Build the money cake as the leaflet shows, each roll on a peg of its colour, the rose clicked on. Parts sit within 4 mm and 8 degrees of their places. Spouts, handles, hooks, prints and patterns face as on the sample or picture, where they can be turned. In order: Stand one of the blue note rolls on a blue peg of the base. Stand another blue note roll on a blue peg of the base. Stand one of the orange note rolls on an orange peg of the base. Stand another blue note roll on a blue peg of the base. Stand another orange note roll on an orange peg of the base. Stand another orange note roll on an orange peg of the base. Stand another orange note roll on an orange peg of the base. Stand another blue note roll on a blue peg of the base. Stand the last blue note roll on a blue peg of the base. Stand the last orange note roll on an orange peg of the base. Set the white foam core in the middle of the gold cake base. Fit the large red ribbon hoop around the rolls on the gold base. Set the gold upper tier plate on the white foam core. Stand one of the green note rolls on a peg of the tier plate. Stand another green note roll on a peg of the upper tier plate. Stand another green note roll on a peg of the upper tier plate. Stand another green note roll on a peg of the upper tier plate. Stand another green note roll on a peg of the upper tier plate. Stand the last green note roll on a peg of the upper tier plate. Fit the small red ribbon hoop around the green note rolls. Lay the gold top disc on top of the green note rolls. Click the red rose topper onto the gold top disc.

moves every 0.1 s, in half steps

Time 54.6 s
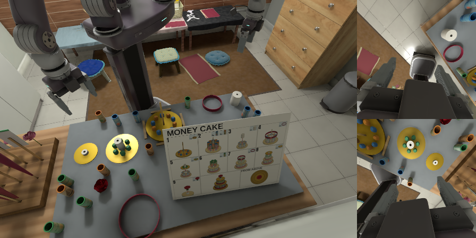C554 R408615348499600500440499420094e414503394 L575621441500600501440501420094e529521474

R500500504 L498500503
L500498504500498500500
L501496503498494499500
L504488498494484499500
L510476492491470499500
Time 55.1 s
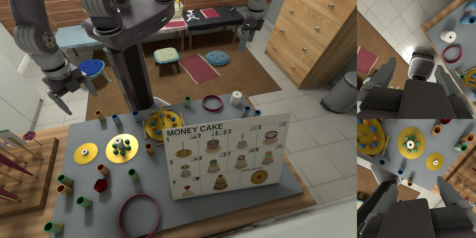C554 R408615348499600500440500420094e414503394 L575620441501600499445500417094e529520475

L516460486487450499500
L520446479480432497500
L523436474477420500500
L526432474475416503500
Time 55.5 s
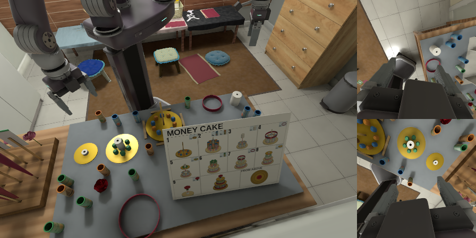C554 R408615348499600500440500420094e414503394 L579609436505599488488489401094e527516478

L527432475472414507500
L527432475470414510500
L527430472468414513500
L526430474466416517500
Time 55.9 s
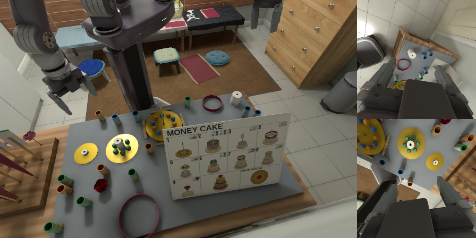C554 R408615348499600500440500420094e414503394 L584596430511596474542472414094e525511481

L526430474466418521500
L526428474464420525500
L526428474463420526500
L526430474462422531500
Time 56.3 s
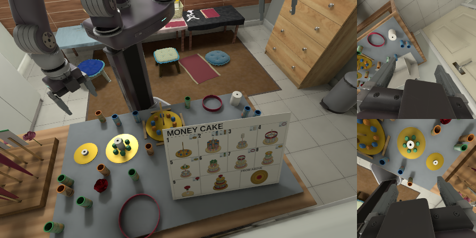C554 R408615348499600500440500420094e414503394 L591579423518589457589467470094e523508484

L526430474461426532500
L525434475460430534500
L522442480465440530500
L516454486473454525500
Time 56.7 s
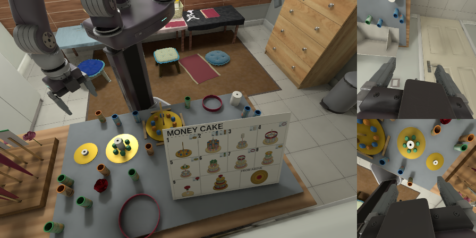C554 R408615348499600500440500420094e414503394 L596567418523581446597486520094e523507486

L510470492482472517500
L506484499489486510500
L501494503495494504500
hold
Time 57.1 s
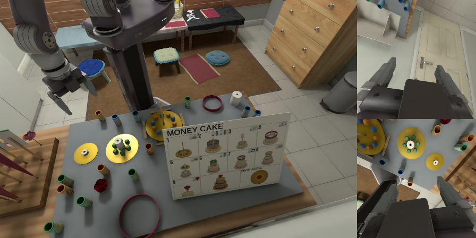C554 R408615348499600500440500420094e414503394 L598561416525577441592500539094e524507486

hold
hold
hold
hold
L499502509
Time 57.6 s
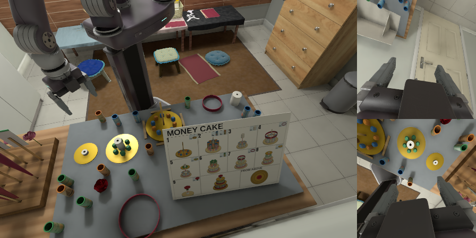C554 R408615348499600500440500420094e414503394 L598561416525577441592500539094e524507486

hold
hold
L497500505
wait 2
B502502495
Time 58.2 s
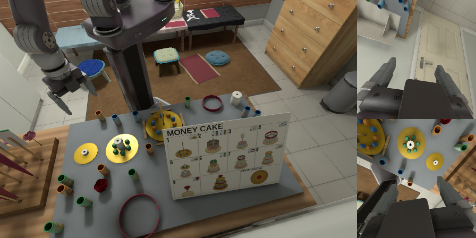C554 R408615348499600500440500420094e414503394 L598561416525577441592500539094e523507486

B506506485
B512512473
B517517461
B522522450
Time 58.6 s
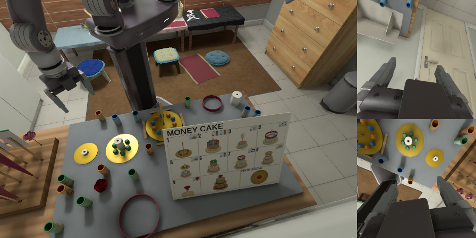C554 R404615352499600500434500424094e414503397 L598561405521577439595500532094e530507480

B527526440
B531529433
B533530427
B535532423
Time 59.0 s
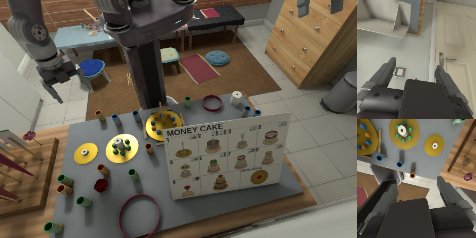C554 R397615362499600500421500439094e414503404 L598561377509577436599500513094e544507463

B535533421
B535533421
B534531424
B532529429
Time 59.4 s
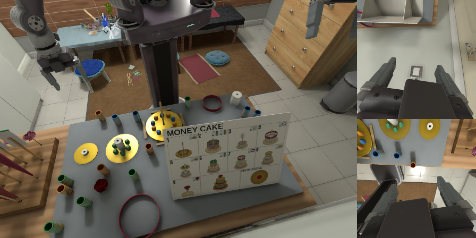C554 R390615375499600500409499458094e416504411 L590561345494577436600500490094e557508439

B529526435
B525523444
B521520454
B515515465
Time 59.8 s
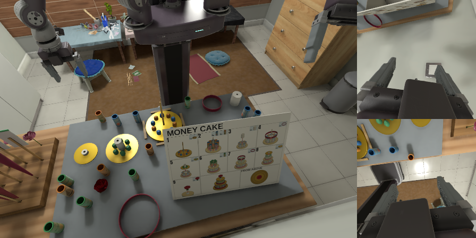C554 R387615384499600501404500473094e419504416 L579561323484577438597500475094e562508421

B509510478
B504504490
hold
hold
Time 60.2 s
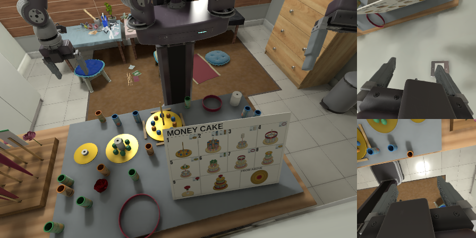C554 R387615388499600500402499478094e419504418 L575561316480577439595500470094e563508416

hold
hold
hold
R503500502 L503502502
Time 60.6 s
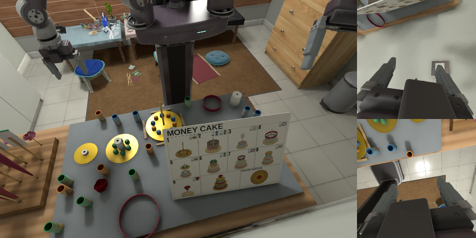C554 R386615388499600501402500478094e419504417 L575561316481577439595500470094e563508416

R501512503e500514500 L501510503e500514500
R500528504e500530500 L500526504e500530500
R501542503e498542499 L500542504e500542500
R502550501e496548495 L501552503e501546498
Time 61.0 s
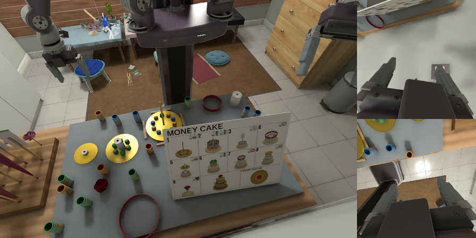C554 R386621388499600500402500478094e419510417 L574567316481577439595500470094e563513416

R502550501e498548496 L502550501e501546498
R501542503e500544500 L503542502e501544498
R501538503e500542500 L502540504e500542500
R501538503e500540500 L501540506e500542500
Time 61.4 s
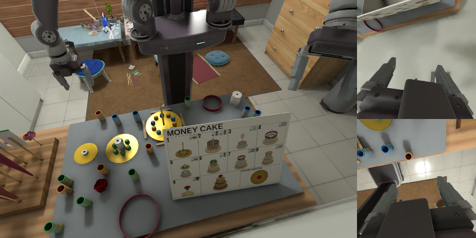C554 R386631388499600501402500478094e418520417 L575577316481577439595500470094e563522416

R501538503e500542500 L501540503e500544500
R501538503e502542501 L501538503e501544498
R502532501e503538502 L501532503e500542500
R502518501e505528503 L501518503e500532500
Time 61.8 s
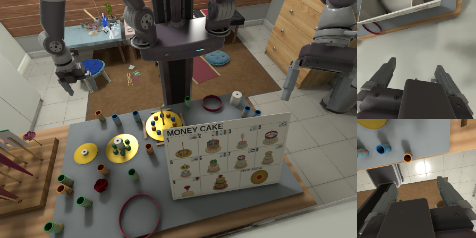C554 R386639388499600501402500478094e419528417 L574586316481577439595500470094e563531416

hold
hold
hold
hold
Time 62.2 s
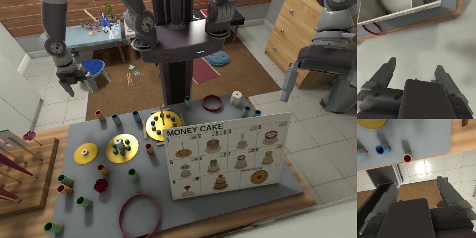C554 R386640388499600501402500478094e419529418 L574586316481577439595500470094e563533416

hold
R501504503 L502504504
R501516503e498518499 L502518504e501520498
R501534503e500536500 L501534503e501538498
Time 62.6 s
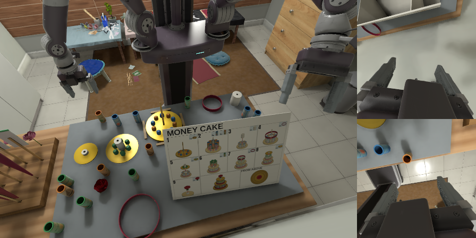C554 R386643388499600500402500478094e419531417 L575589316481577439595500470094e563534416

R502546501e500548500 L502546501e501548498
R502544501e498546499 L502544501e501544498
R501538503e500540500 L501538503e500542500
R501524503e503530502 L501524503e500534500
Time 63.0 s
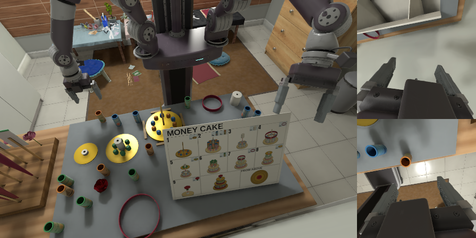C554 R386651388499600501402500478094e419540417 L574598316481577439595500470094e563544416

hold
hold
hold
hold
hold
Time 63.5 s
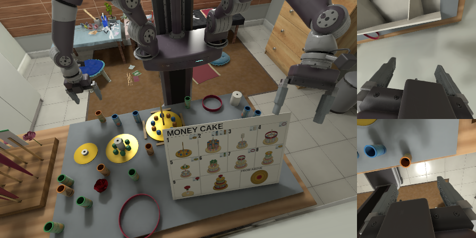C554 R386653388499600501402500478094e419542418 L575599316481577439595500470094e563545416

R507500500500498500500 L506498506499502497500
R520500498500496500460 L512498512500506493460
R550504491500488500460 L523500524498516480460
R580508484500480500464 L537504539499528467460
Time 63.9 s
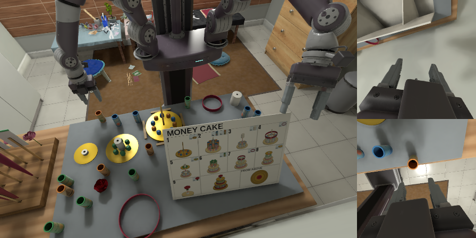C554 R393654386499600501404500472054e422541417 L578599319484578440592490462054e563544417

R612512475498474499500 L553516556503542453479
R631514470498470499500 L561534568510556445500
R642516468498466499500 L556562577516564444500
R641518469499466497500 L548588582519568446500
